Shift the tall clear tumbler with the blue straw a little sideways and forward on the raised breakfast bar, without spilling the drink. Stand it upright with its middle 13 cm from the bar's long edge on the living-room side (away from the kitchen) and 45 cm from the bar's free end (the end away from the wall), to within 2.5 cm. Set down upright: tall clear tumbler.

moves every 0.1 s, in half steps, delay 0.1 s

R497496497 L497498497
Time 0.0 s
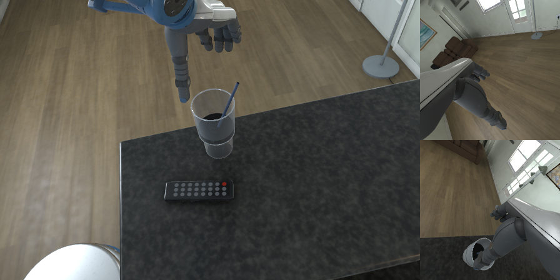C552 R481613388499600500535501594136t521485675i530648677m506649678r482650673l460647646e437475288 L370612507500600500465500406137t521516675i530351677m506351678r482350673l460353646e250585484

R495492493503502503500t500503501i500497501m500496500r500496500l500497501
R495484485509506506500t500504501i500498501m500499500r500495500l500497502
R492476472514510511500t500516504i500492503m500496501
R490470459519512516500t500501500i500498500m500498500r500499500l500501500e491546408
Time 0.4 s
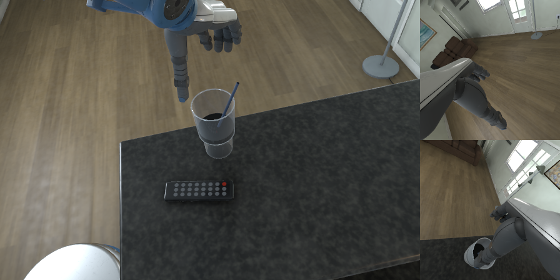C552 R480610386496600505538497592134t521490677i530645678m506647678r482645673l460644647e436478279 L370613507500600500465499406137t521516675i530351677m506351678r482350673l460353646e250585484

R489468455520514521500t500506501i500498500l500499500e486554401
R490468453522514521500t500494498i500503499e482556402
R492470453522516521500e476556409
R492474449522516521500t500495499i500501500e472558412
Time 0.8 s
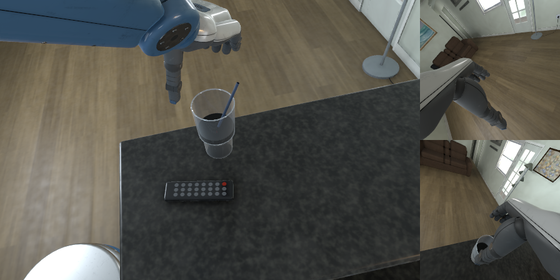C552 R478604377483596522548489587132t521491677i530644678m506645678r482645673l461639650e430490256 L370612506500600500465500406137t521516675i530351677m506351678r482350673l460353646e250585484

R493476445524516523500e467560417
R496480442524516523500
R501486437524516523500
R508500436524516523500
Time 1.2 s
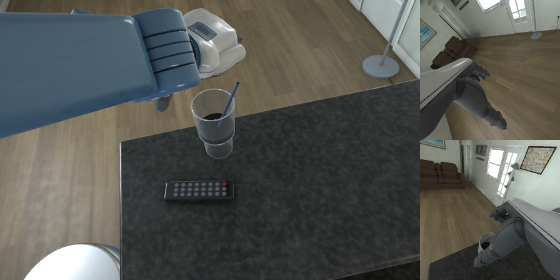C552 R478600367472587541560483578135t521488676i530644678m506645678r482645673l461639650e421503238 L370612507500600500465499406137t521516675i530351677m506351678r482350673l460353646e250585484

R513512439524518523500
R520526447524518523500
R520536455524516523500
R520546463524516523500
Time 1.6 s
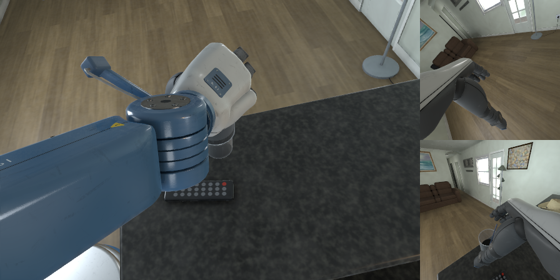C552 R481604357465573559572481566135t521489676i530644678m506645678r482645673l461639650e416523225 L370612506500600500465500406137t521516675i530351677m506351678r482350673l460353646e250585484

R521550470522516523500
R518554475522516521500
R517554479522518521500e500606480
R514556484524518521500e496610481
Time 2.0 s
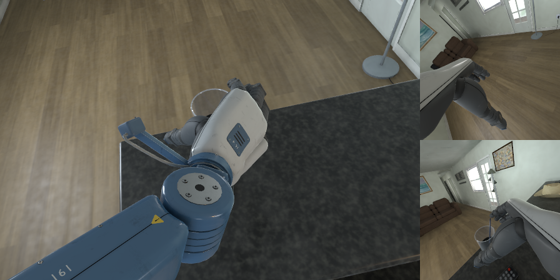C552 R486614353462555575582483554135t521489676i530644678m506645678r482645673l461639650e415544218 L370612507500600500465500406137t521516675i530351677m506351678r482350673l460353646e250585484

R515556487524518521500e495610487
R513558488522518521500e491606492 Le506502499
R510560490522518521500
R508560493522518521500
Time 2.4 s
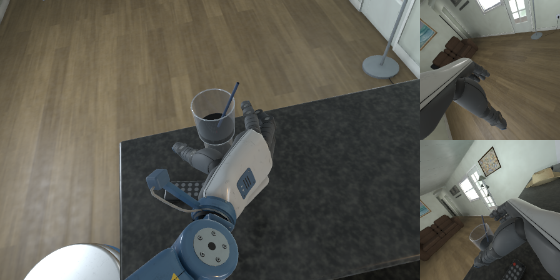C552 R489625352465535587591488541135t521489676i530644678m506645678r482645673l461639650e411567216 L370612507500600500465500406137t521516675i530351677m506351678r482350673l460353646e250586484

R507560497524516521500
R505558497522516521500
R502552500520516521500
R500540500515514515500
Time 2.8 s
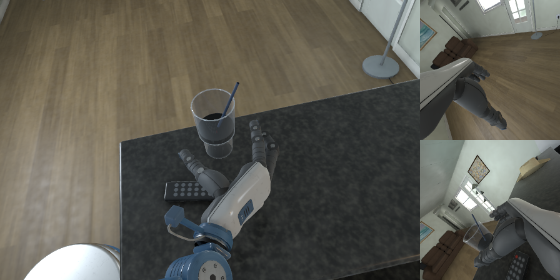C552 R491636352472514595596497529135t521489676i530644678m506645678r482645673l461639650e407587217 L370612507500600500465500406137t521516675i530351677m506351678r482350673l460353646e250586484

R498526500510508510500
hold
R497502497
hold
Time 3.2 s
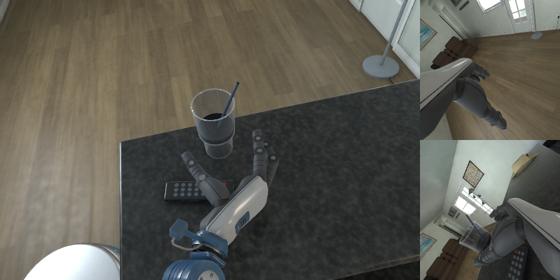C552 R492639352475508596597500525135t521489676i530644678m506645678r482645673l461639650e405593218 L370612507500600500465500406137t521516675i530351677m506351678r482350673l460353646e250586484

R496498499
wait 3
R495494497
hold
hold
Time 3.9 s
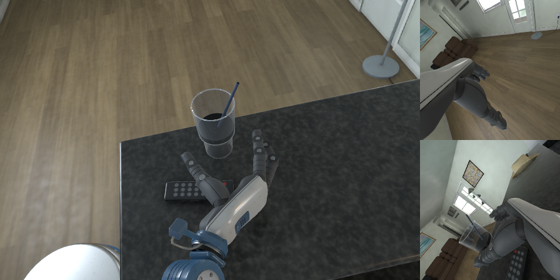C552 R491639352475509596597500525135t521489676i530644678m506645678r482645673l461639650e405592217 L370612507500600500465500406137t521516675i530351677m506351678r482350673l460353646e250586484

hold
hold
R496496518t500504500i500497500m500497500r500497500l499498501
R492494539t500506500i500495500m500495500r500495500
R487494559m500495500r500495500
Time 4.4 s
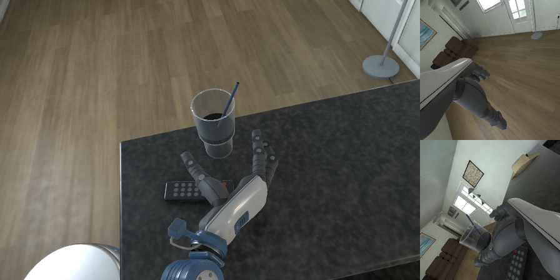C552 R491639354475509596597500525130t522491677i530642678m506643678r482644673l461636651e406594218 L370612507500600500465500406137t521516675i530351677m506351678r482350673l460353646e250586484

R484498566t500505500i500496500m500495500r500495500
R481500568i500496500m500495500r500495500 L496498499
R481502561t500505501i500498500m500499500
R484500546t500511501i500495500m500498500
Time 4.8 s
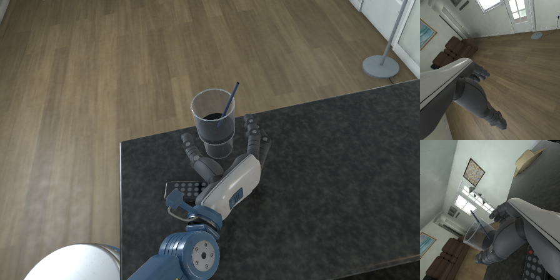C552 R489639368474509596597500526118t522497677i530636678m506637678r482637673l461634652e409601222 L370613507500600500465500406137t521516675i530351677m506351678r482350673l460353646e250586484

R487500530t500501500i500501500m500499500l500503499
R493498513t500503500i500498500m500498500
Rt500494499i500501500
hold
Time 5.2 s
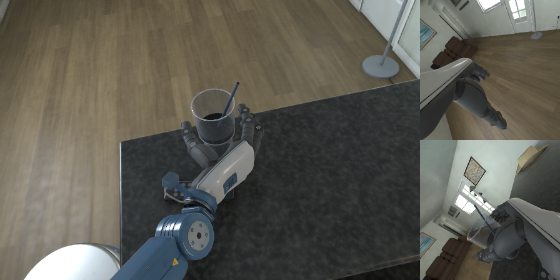C552 R487640373475509596597500525112t521502677i530635678m506636678r482636673l461637651e410604224 L370612507500600500465500406137t521516675i530351677m506351678r482350673l460353646e250586484

hold
hold
Rt500504500i500498500m500497500r500496500l500499500
R496496499t500508500i500494500m500493500r500493500l500496502
Rt500511500i500491500m500490500r500490500l500494503
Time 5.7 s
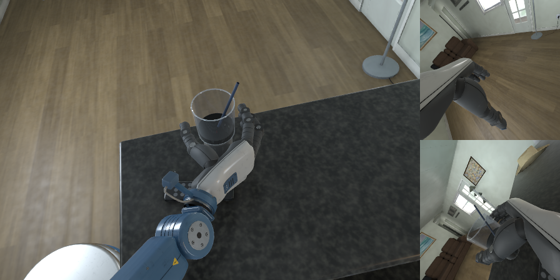C552 R487640373475509596597500525112t522500677i530634678m506634678r482634673l461636651e410604224 L370612507500600500465500406137t521516675i530351677m506351678r482350673l460353646e250586484

Rt500511500i500489500m500489500r500490500l500493503
Rt500511500i500489500m500489500r500489500l500492503
Rt500511500i500489500m500489500r500489500l500492501
R496498499t500499500i500501500m499500500r500496500l500493500
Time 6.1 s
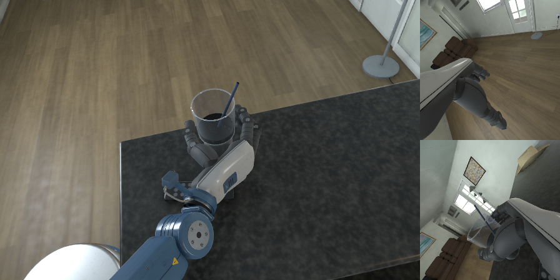C552 R487639373475509596597500525088t522512677i530622678m506622678r482621673l461627655e410604224 L370612507500600500465500406137t521516675i530351677m506351678r482350673l460353646e250586484

Rt500504500i500500499m500501500r500499500
Rt500511500i500498500m500500499
Rt500515499i500494500m500497499r500499500
Rt500513500
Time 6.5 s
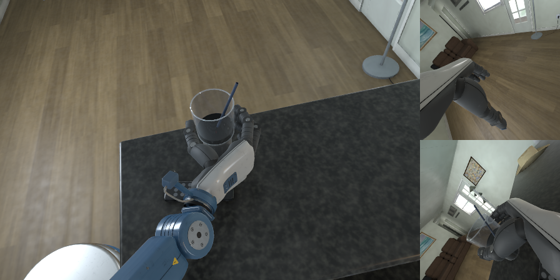C552 R487639373475509596597500525087t522513677i530622678m506622678r482620673l461621655e410604224 L370612507500600500465500406137t521516675i530351677m506351678r482350673l460353646e250586484

Rt500514499i500492500m500494500l500497500
hold
hold
R498494498
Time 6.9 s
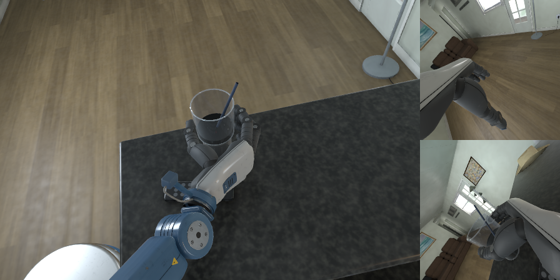C552 R487639373475509596597500525086t522514677i530621678m505621678r482620673l461618655e410604224 L370612507500600500465500406137t521516675i530351677m506351678r482350673l460353646e250586484

R498486498t500515499
R498474500
R496460499
R494458499
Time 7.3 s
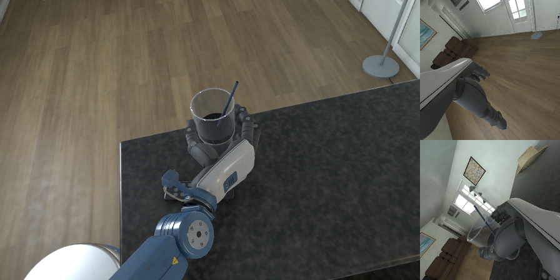C552 R487637373475509596597500525086t520514676i530621678m505621678r482620673l461618655e411601223 L370612507500600500465500406137t521516675i530351677m506351678r482350673l460353646e250586484

R494460499
R496472499
hold
Rt503514499
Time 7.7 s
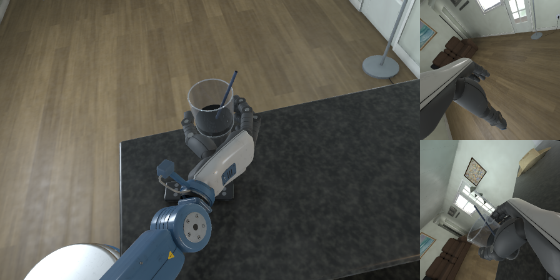C552 R487631373475509596597500525086t520514676i530621678m505621678r482620673l461618655e411598222 L369612507500600500465500406137t521516675i530351677m506351678r482350673l460353646e250586484

hold
R496494499
hold
hold
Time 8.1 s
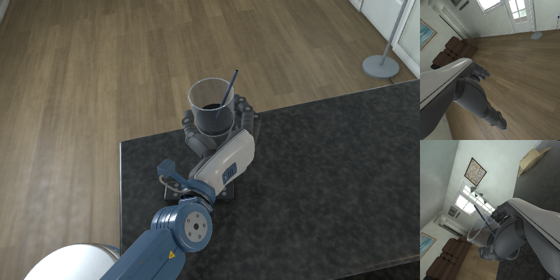C552 R487631373475509596597500525086t521514676i530621678m505621678r482620673l461618655e411598222 L370612507500600500465500406137t521516675i530351677m506351678r482350673l460353646e250586484

hold
R497494497
hold
hold
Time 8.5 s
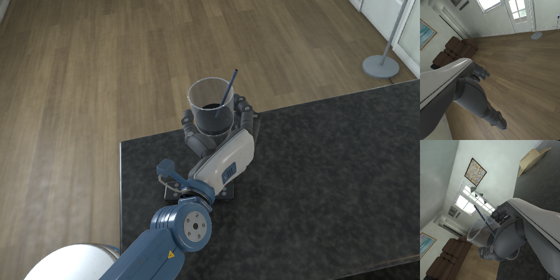C552 R487631373475509596597500525086t521514676i530621678m505621678r482620673l461618655e411598222 L370612507500600500465500406137t521516675i530351677m506351678r482350673l460353646e250586484

hold
R502496498
R511496498
R527494500
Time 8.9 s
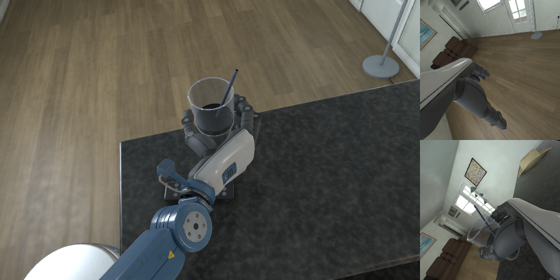C552 R488631373475509596597500525086t521514676i530621678m505621678r482620673l461618655e412598222 L370612507500600500465500406137t521516675i530351677m506351678r482350673l460353646e250586484

R541496499
R558496498e542502521
R568496498500502500500e548500525
R576494500
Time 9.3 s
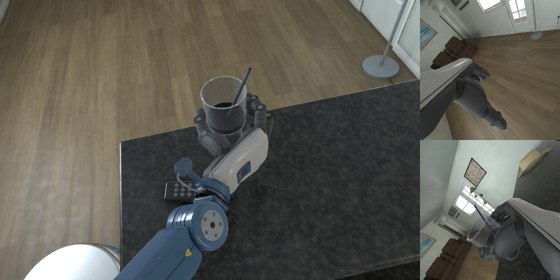C552 R498631373474509596597500526086t521514676i530621678m505621678r482620673l461618655e419597225 L370612507500600500465500406137t521516675i530351677m506351678r482350673l460353646e250586484

R580494501
R584496500
R584498500
R578502498
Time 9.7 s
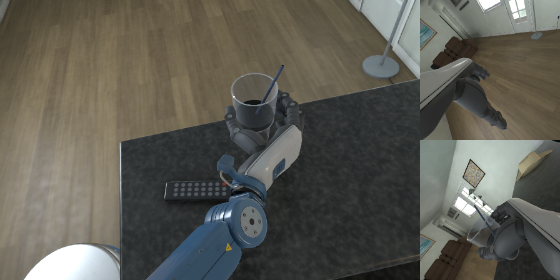C552 R515631374474509596597500526086t521514676i530621678m505621678r482620673l461618655e432593232 L370612507500600500465500406137t521516675i530351677m506351678r482350673l460353646e250586484

R572506499e551502539
R560510498t503515500
R549514498
R531518498
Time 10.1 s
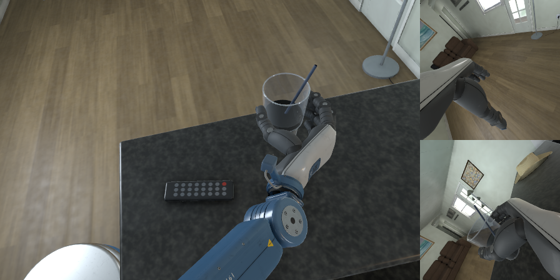C552 R529633374474508596597500526086t521514677i530621678m505621678r482620673l461618655e441593238 L370612507500600500465500406137t521516675i530351677m506351678r482350673l460353646e250586484

R519518498
R506514499
R500510498
R496508499
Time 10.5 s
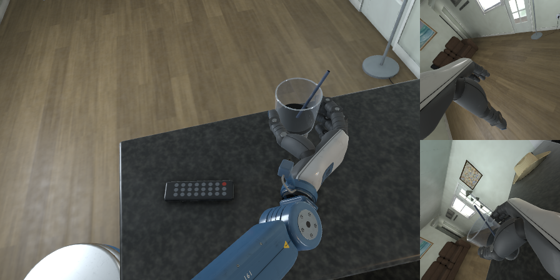C552 R534638374475509596597500525086t522514677i530621678m505621678r482620673l461618655e443595241 L370612507500600500465500406137t521516675i530351677m506351678r482350673l460353646e250586484

R497506497
R497502497
R497500497
R496500499
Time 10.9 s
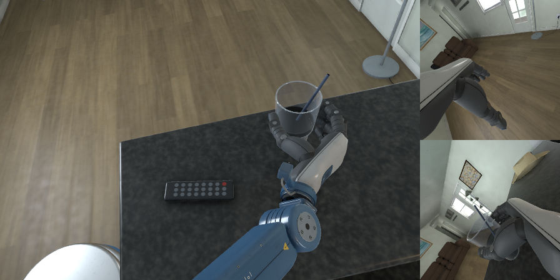C552 R534639374475509596597500525086t522514677i530621678m505621678r482620673l461618655e443596241 L370612507500600500465500406137t521516675i530351677m506351678r482350673l460353646e250586484

hold
hold
hold
R497498497t500511499i500494500m500497499
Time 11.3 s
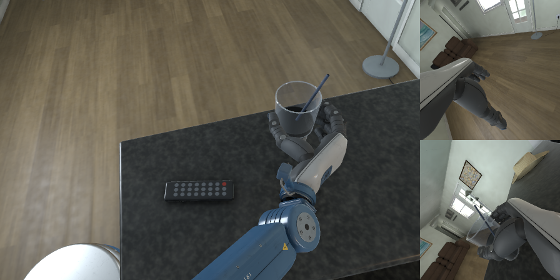C552 R534640374475509596597500525086t523514677i530621678m505620678r482620673l461618655e443596241 L370612507500600500465500406137t521516675i530351677m506351678r482350673l460353646e250586484

R497498495t500504500i500498500m500499500r500499500
Rt499500500i500501500m500501500r500501500
Rt499500500l500501500
R498498498t499500500i500501500m500501500r500502500l500502500
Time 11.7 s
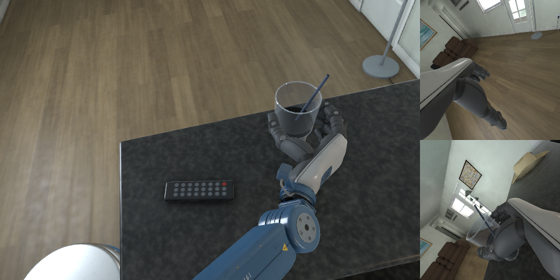C552 R534640374475509596597500525089t524512677i530622678m505621678r482620673l461618655e443596241 L370612507500600500465500406137t521516675i530351677m506351678r482350673l460353646e250586484

Rt499500500i500501500m500502500r500502500
R498496498t500498500i500504500m500504500r500504500l500504500
R497496493t499493500i500507500m500507500r500508500l500507500
R500496482t499489500i500509500m500509500r500510500l500512498
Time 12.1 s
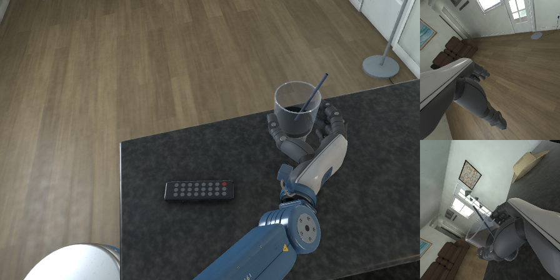C552 R534640373475509596597500525094t523509677i530625678m505624678r482623673l461622655e443595241 L370612507500600500465500406137t521516675i530351677m506351678r482350673l460353646e250586484

R505494468t498486499i500510500m500510500r500511500l500513496
R510492445t499489500i500511500m500511500r500511500l500512496
R516486426t499491500i500507501m500511500r500511500l500510496e496480489
R519482412t500492500i500509500m500511500r500511500l500509496e491476484
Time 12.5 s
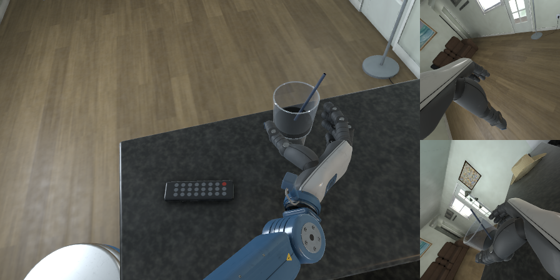C552 R536639366475509596597500525122t521494677i530639678m505637678r482637673l460638651e441592238 L370612507500600500465500406137t521516675i530351677m506351678r482350673l460353646e250586484

R519474412t500493499i500507499m500508500r500509500l500507497
R518468414
R517462420
R514464435
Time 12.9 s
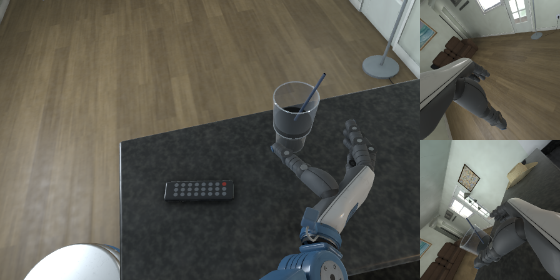C552 R540634348475509596597500525136t521486676i530646677m505646678r482648673l460645647e438584234 L370612507500600500465500406137t521516675i530351677m506351678r482350673l460353646e250586484

R508470455
R503480476
hold
hold
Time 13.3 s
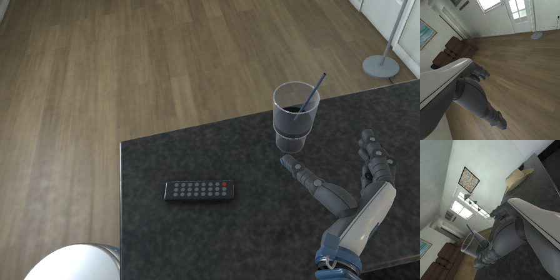C552 R542630340475509596597500525136t521486676i530647677m505646678r482648673l460645647e438581233 L370612507500600500465500406137t521516675i530351677m506351678r482350673l460353646e250586484

hold
hold
hold
R497498497
hold
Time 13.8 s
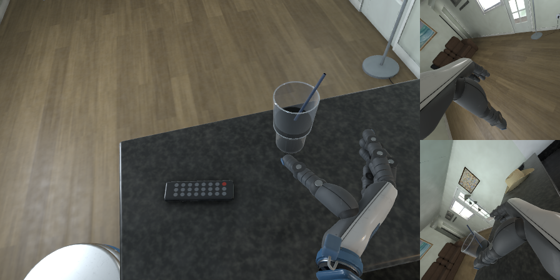C552 R542630340475509596597500525136t521486676i530647677m505646678r482648673l460645647e438581233 L370612507500600500465500406137t521516675i530351677m506351678r482350673l460353646e250586484

hold
hold
hold
hold
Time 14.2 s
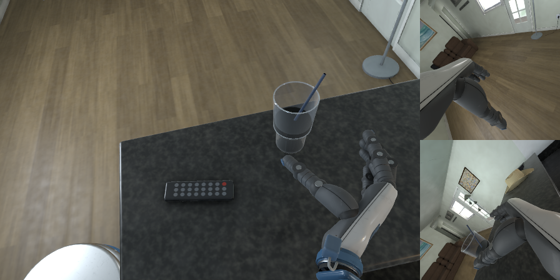C552 R542630340475509596597500525136t521486676i530647677m505646678r482648673l460645647e438581233 L370612507500600500465500406137t521516675i530351677m506351678r482350673l460353646e250586484

hold
hold
hold
hold
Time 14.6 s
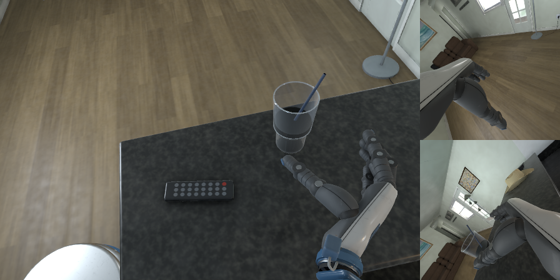C552 R542630340475509596597500525136t521486676i530647677m505646678r482648673l460645647e438581233 L370612507500600500465500406137t521516675i530351677m506351678r482350673l460353646e250586484

done
